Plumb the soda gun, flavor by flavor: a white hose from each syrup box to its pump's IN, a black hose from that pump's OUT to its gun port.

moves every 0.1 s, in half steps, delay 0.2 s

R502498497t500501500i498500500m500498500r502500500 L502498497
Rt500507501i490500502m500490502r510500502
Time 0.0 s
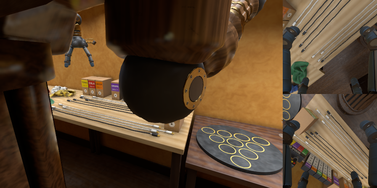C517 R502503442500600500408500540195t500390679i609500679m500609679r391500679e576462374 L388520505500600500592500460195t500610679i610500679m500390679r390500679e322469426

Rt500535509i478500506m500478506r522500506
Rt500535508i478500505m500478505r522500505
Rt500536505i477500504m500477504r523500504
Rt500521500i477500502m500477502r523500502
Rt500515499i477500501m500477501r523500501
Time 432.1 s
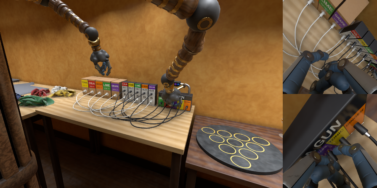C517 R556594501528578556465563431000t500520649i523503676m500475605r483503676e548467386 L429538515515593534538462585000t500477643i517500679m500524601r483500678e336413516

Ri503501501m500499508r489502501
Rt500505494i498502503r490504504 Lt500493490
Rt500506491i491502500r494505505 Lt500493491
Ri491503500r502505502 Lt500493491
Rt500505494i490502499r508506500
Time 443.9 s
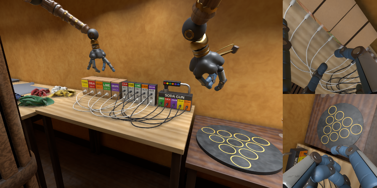C517 R578537408550581530430558459000t500522646i517500679m500476604r482500679e543410308 L411537553508598519540479589049t500537679i638500664m500468675r360500663e320412514

Rt500507491 Lt500518500i505500496m500477501
Lt500518499i504500496m500480500
Rt500508489 L497498501t500505500i502500498m500499500
L506508520497500501500t500500499m500502500
L516520544494500501500t500502500m500499500
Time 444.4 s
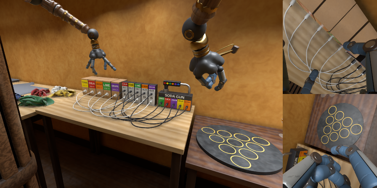C517 R578537408550581530430558459000t500522646i517500679m500476605r482500679e543410308 L411537553508598519540479589109t500563679i646500658m500435679r354500658e320412514

Rt500507490 L523526556492500502500t500510500m500490500
Rt500507491 L525526560491500503500t500516500m500484500e548552510
L525524560492500504500t500518500m500482500
Rt500507492 L524524559493500503500t500518500m500481500
L524524559493500503500t500518500m500481500
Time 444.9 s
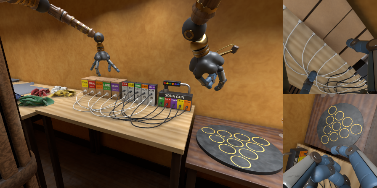C517 R578537408550581530430558458000t500522646i517500679m500476604r482500679e543410308 L417544568505599511541488590132t500576679i646500657m500425679r354500658e331425517

L522524558495500504500t500516500m500483500e570556498
Rt500508489 L514516538497500501500
Rt500507488 Lm500495499
Rt500507489 L497496501503498499500
Rt500507490
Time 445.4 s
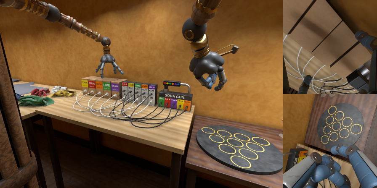C517 R578537408550581530430558458000t500522645i517500679m500476605r482500679e542409308 L422549580504600505541494591175t500597679i646500657m500403679r354500658e342437518

Rt500507491
Rt500507492 L497500501
Rt500507492 L498510503
L500522507
L502530508497500501500
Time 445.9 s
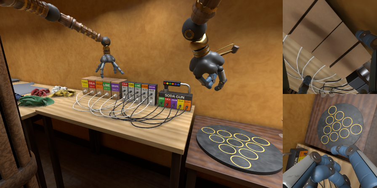C517 R578537408550581530430558459000t500522647i517500679m500476604r482500679e542410308 L422550580503600506540493591175t500598679i646500657m500403679r354500658e343438518

Rt500508489 L502530508
Rt500507489 L498528506
L497526505499500502500
Rt500507490 L497524501
Rt500507491 L498524499e525522495
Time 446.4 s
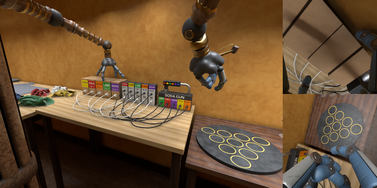C517 R578537408550581530430558459000t500522645i517500679m500476604r482500679e542409308 L423558582502600504540495591175t500598679i646500657m500403679r354500658e348446517

Rt500507492 L498522499500500500500e523520494
Rt500507492 L496520495497500501500e525522495
L494516494496500502500e523524494
L496510492496500502500
Rt500508489 L496506492496500502500t500498500
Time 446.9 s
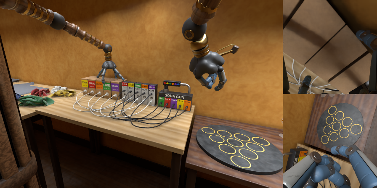C517 R578537408550581530430558459000t500522646i517500679m500476605r482500679e542410308 L423564582501600502541498591177t500600679i646500657m500403679r354500658e351450516

Rt500507489 Lt500496500
Lt500495501
Rt500507490 Lt500494501
Rt500507491 Lt500496501m500502500
Rt500507492 Lt500497501m500508500
Rt500507492 Lm500513500
Lt500497501m500513500
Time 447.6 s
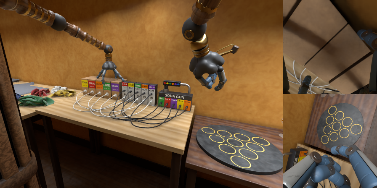C517 R578537408550581530430558459000t500522645i517500679m500476604r482500679e542410308 L423565582500600501541499591177t500601678i646500657m500404679r354500658e353451515

Lt500497501m500513500
Rt500507489 Lt500495501m500503500
Rt500507489 Lt500482503i496500504m500517500r502500502
Lt500467503i493500506m500537496r505500505
Lt500451500i493500506m500556487r509500507
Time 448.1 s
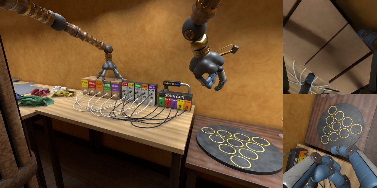C517 R578537408550581530430558459000t500522645i517500679m500476605r482500679e542410308 L423565582500600501541499591162t500601678i646500657m500419679r354500658e353451515

Rt500507491 Lt500454499i492500506r509500507
Rt500507492 Lt500445493i492500506m500553480
Rt500507492 Lm500552482r508500506
Rt500507492 Lt500452495i492500506m499549484
Rm500499508 Lt500460497m499544488
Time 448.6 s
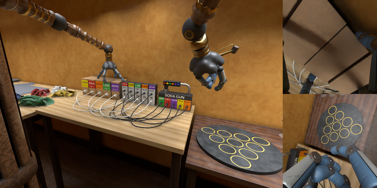C517 R578537408550581530430558459000t500522646i517500679m500475604r482500679e542410308 L423565582500600501540499591142t500593679i643500660m500431679r358500661e353451515

Rt500507489 Lt500467499m499538491
Lt500469500i501500498m499535493r498500498
Rt500507489 Lr497500496
Li500500499m500534493
Rt500507491 Li496500502r500499499
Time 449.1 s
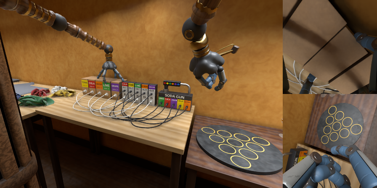C517 R578537408550581530430558459000t500522644i517500679m500476604r482500679e542409308 L423565582499600500541500591143t500592678i643500659m500429679r357500659e353452515

Rt500507492 Li495500503r505500503
Rt500507492 Li494500503r504500503
Rt500507492
Li499500500
Rt500508489 Li501500500r504500502
Li502500499r506500504
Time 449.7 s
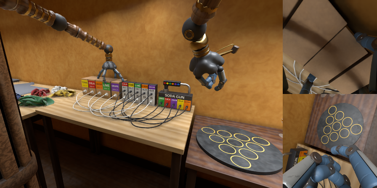C517 R578537408550581530430558459000t500521646i517500679m500476605r482500679e542409308 L423565582499600500541500591143t500592678i639500661m499429679r358500659e353451515

Lr506499504
Rt500507490 Li500499500r506499503
Rt500507490 Li498499501m498534493
Rt500507491 L493500493
Rt500507492 L489498483
L484494473
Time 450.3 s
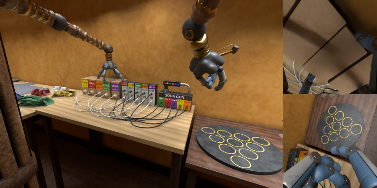C517 R578537408550581530430558459000t500522646i517500679m500475604r482500679e542409308 L423565582500600500541500591143t500592678i641500660m502429679r361500661e353452515

L481492466
Rt500508489 L481488464r496497498
L481482464m500535492r494495497e471476505
L480476461t500470500i499497501m501536492r494493496e472468506
Rt500507490 L479470455i500498500r499498499e471464505
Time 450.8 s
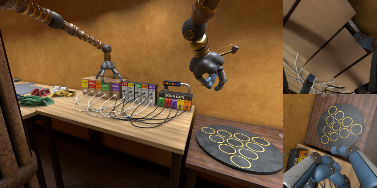C517 R578537408550581530430558458000t500522645i517500679m500476604r482500679e542409308 L420564575500600500540500591143t500591678i640500661m499428680r359499660e345447517

L477466451i501500500r502502501e471468505
Rt500507491 L477450451m499535493r503504502e465462503
Rt500507492 L479442455e465456503
L481446456e469456499
Rt500507489 L479480455i500501500e481478500
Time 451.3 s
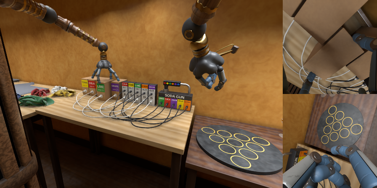C517 R578536408550581530430558458000t500522646i517500679m500476605r482500679e542409308 L415557562500600501541499591107t500570679i641499661m500444678r359500660e333435518

L479494455e479488498
L478484457e473478497
L477474454e472470496
Rt500507491 L475470450e474466495
Rt500507492 L476468446e477466495
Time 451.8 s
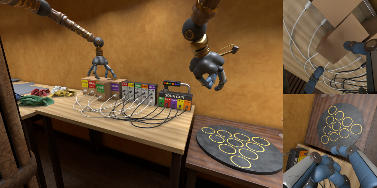C517 R578537408550581530430558458000t500522644i517500679m500475604r482500679e543410308 L410551550500600501541499591079t500561678i641500661m499463673r360500660e325427517

Rt500507492 L476468446e476470494
Rt500507492 L480470446e478472493
L484472449e487474494
Rt500508489 L490476446e492474495
L497480443e498480496
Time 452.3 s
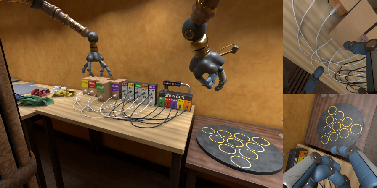C517 R578537408550581530430558459000t500522646i517500679m500476605r482500679e543410308 L405543536500600501540499591079t500561678i641500661m499463673r360500660e318416515

L503484440e507482497
Rt500507490 L509486439e513486499
Rt500507491 L513488439e519490500
L517490442e521492502
Rt500507492 L517492442e521494502
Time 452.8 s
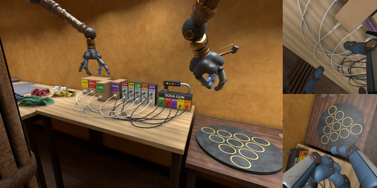C517 R578536408550581530430558459000t500522645i517500679m500475604r482500679e543410308 L407539520500600501541499591079t500561678i641500661m499463673r360500660e320410514

L516492443e523494501
L509494461e516496501
Rt500508489 Le509500501
hold
hold
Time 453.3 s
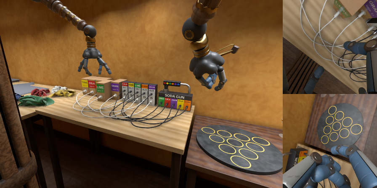C517 R578537408550581530430558459000t500522646i517500679m500476605r482500679e543410308 L410538509500600501541499591079t500561678i641500661m499463673r360500660e324408514

Rt500507490
hold
Rt500507491
Rt500507492m500499508 L498500499
hold
Rt500507489
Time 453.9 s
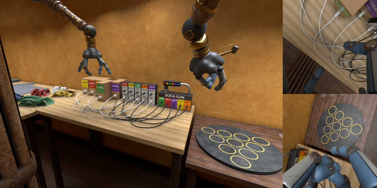C517 R578537408550581530430558459000t500522646i517500679m500476605r482500679e543410308 L410538509500600500541500591079t500561678i641500661m499463673r360500660e324408514

hold
Rt500507489
L498500511500492500500t500499500i505500497m501477506r495500497
Rt500507491 L498502537500472500500t500504500m501472506
Rt500507492 L499506559500454500500t500505501e499516504
Rt500507492 L499508567499448497500e502516504
Rt500507492 L501508568501448498500e504518505
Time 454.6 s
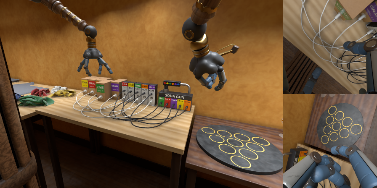C517 R578537408550581530430558459000t500522645i517500679m500475604r482500679e543410308 L411538515500600500527500596101t500562678i645500658m500442678r355500657e324410514

L498506568500448500500m500498500e508520505
Rt500508489 L499506567500448500500e511518505
L501508565501450498500e511520505
Rt500507489 L501510565503450499500e516524505
Rt500507490 L501514565502448501500e520526506
